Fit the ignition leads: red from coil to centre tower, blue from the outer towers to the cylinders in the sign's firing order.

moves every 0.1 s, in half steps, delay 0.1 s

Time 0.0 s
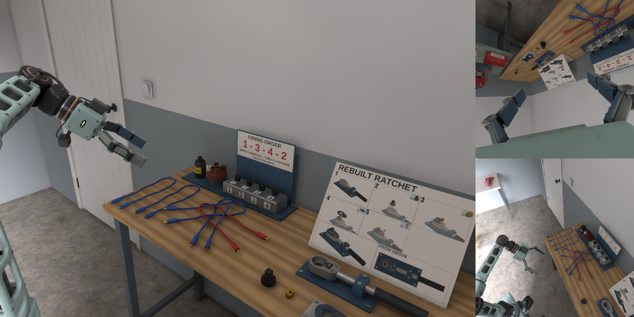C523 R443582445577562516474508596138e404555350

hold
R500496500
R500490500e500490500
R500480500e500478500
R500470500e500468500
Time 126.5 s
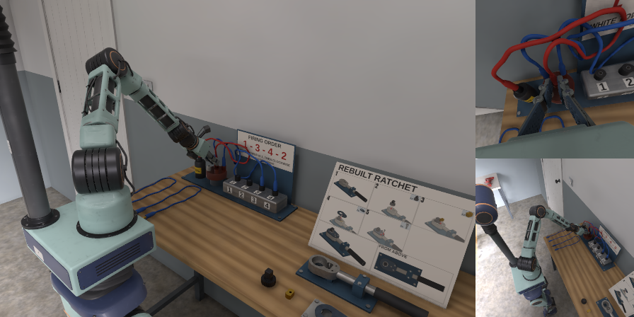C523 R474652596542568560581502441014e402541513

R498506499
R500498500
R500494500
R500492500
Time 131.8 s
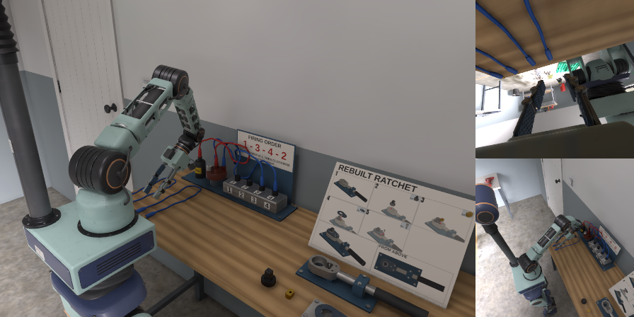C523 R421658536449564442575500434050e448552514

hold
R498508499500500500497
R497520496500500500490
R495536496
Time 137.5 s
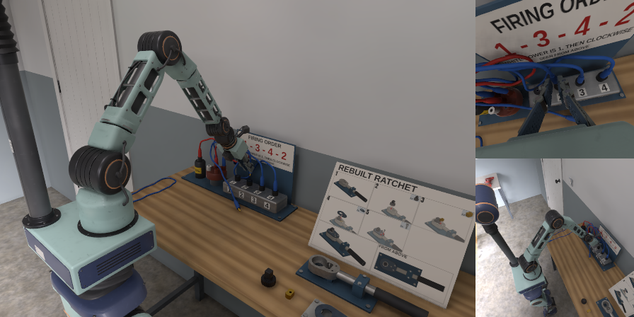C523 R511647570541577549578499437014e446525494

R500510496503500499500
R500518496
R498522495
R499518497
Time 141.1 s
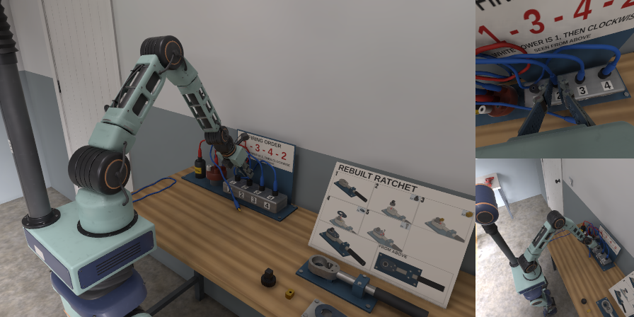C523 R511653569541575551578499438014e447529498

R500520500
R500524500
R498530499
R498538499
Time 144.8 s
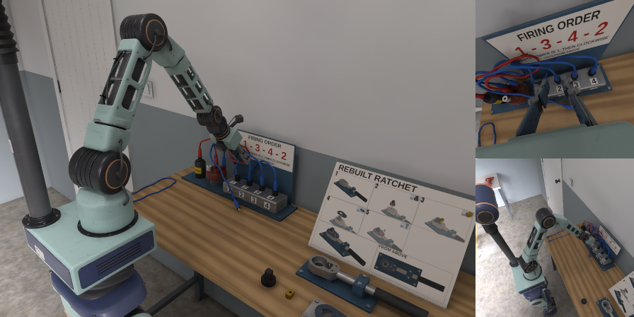C523 R505632562541576551578499438029e439514481

R500484500
hold
R500500500
hold
R500500500498500499500
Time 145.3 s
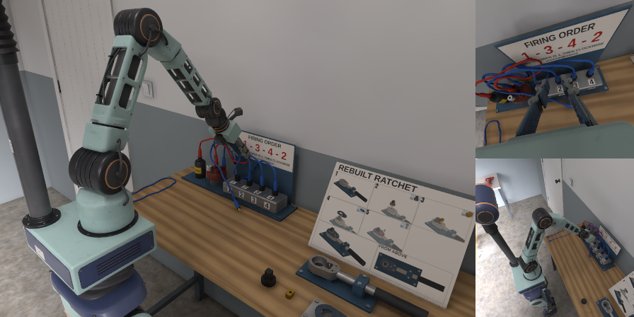C523 R505627561541576551578500438029e438511478

R500500500494498499500
R499502502489494499500
R500504500481492498500
R498504499470488497500
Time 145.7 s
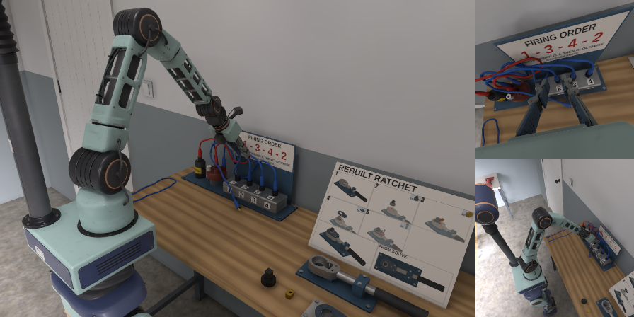C523 R505627561540578548579497439029e438512478

R492508494463484498500
R490512489459480498503
R486516482457480497500
R482520478457480497506
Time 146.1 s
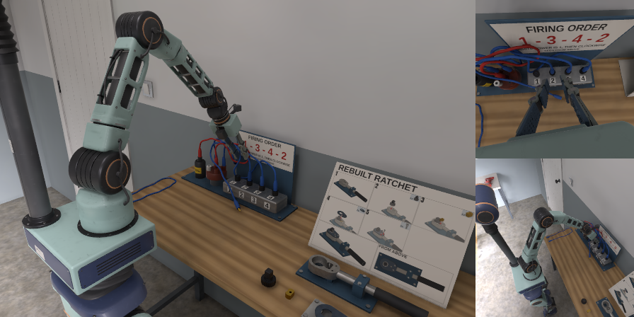C523 R503628560537588531586481452031e438514482

R478524472459478498500
R475528464459478498505
R472532460458478496500e497520530
R470536460457480493505
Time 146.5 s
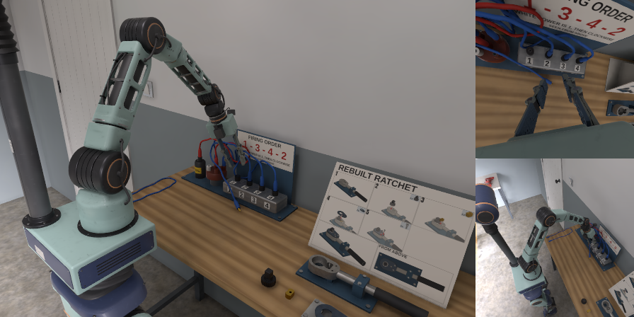C523 R499634553535593507591468475042e438517488

R474540461457480493500
R478540467460482492500
R486544478465484490500
R494548489469486490500
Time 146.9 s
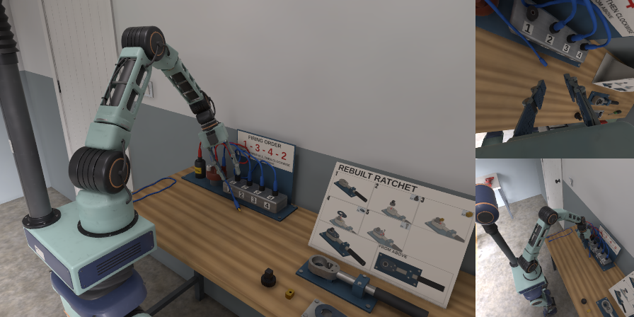C523 R493642545541590483591459502047e435523497

R504548497477490492500
R510546502487494494503
R509534504495498497500
R505522504
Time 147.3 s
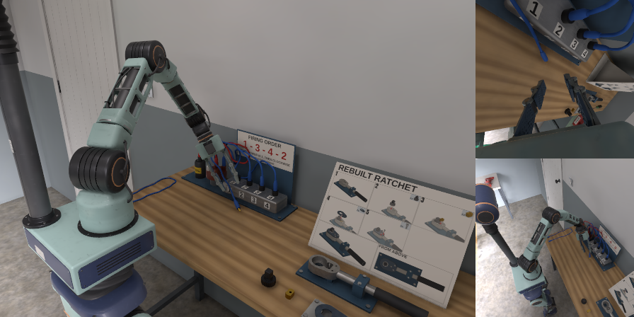C523 R493652544548583471588455516049e433534507

R503510504
hold
hold
R502508501500500500497
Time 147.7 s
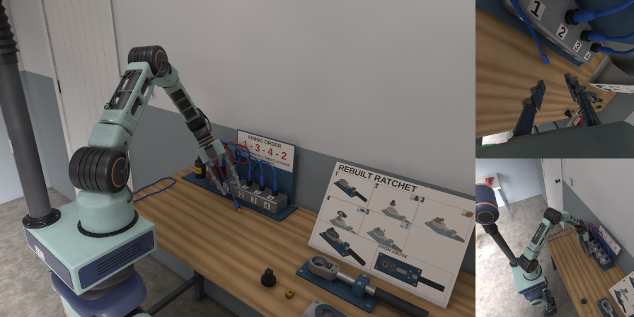C523 R494655545548583470588455517050e434536509

R505520504498500499490
R509538509
R512550512496500500494
R515554511
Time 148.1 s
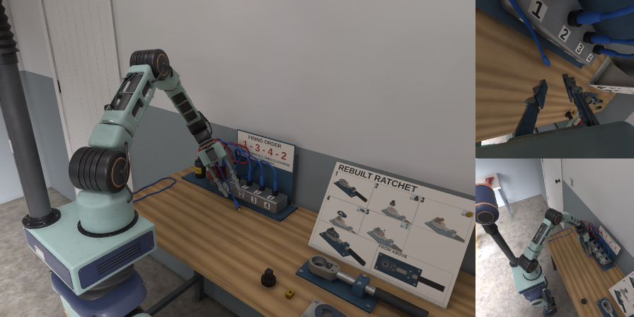C523 R495660546548582470588455517040e435540512

R514550513497500501500
R510542511
R506534511
R505524509
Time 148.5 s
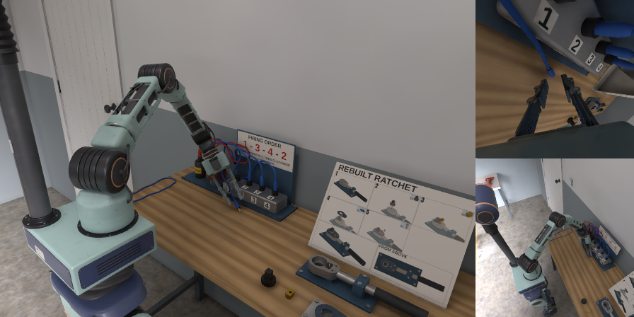C523 R498671549548581467588456518035e438551517

R503516508
R503510504
hold
hold
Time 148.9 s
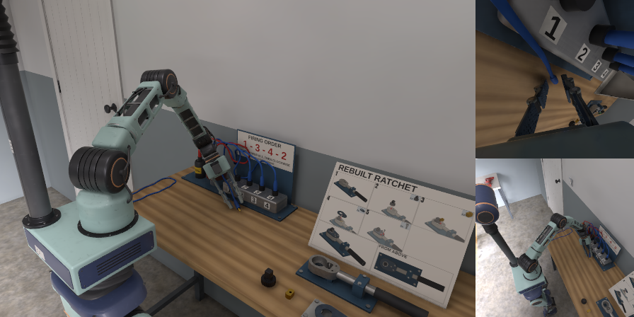C523 R498675550548581467588456518035e438554519

R502500501500500500465
hold
hold
hold
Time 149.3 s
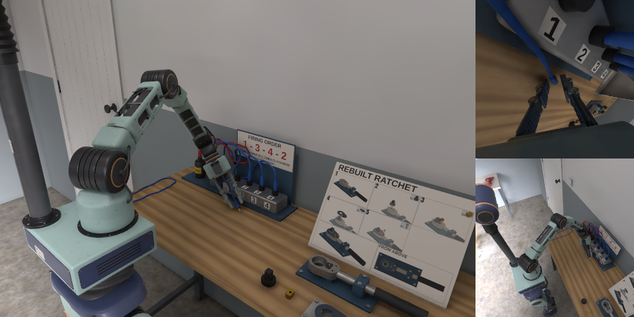C523 R499675550548581467588456518025e439555519

hold
hold
hold
hold
